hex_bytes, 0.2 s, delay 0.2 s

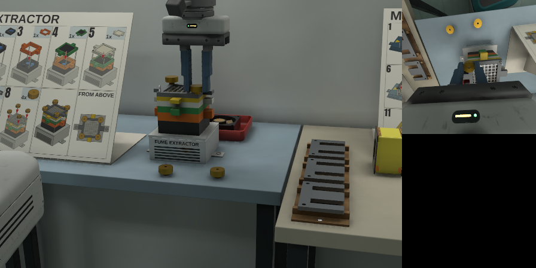R -10 195 932, 0 100 0, -96 0 27, 23. Base. Camera 1141, 0 30 96, 100 1 0

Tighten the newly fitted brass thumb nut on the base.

8008008007FE7F9851FFF800800800
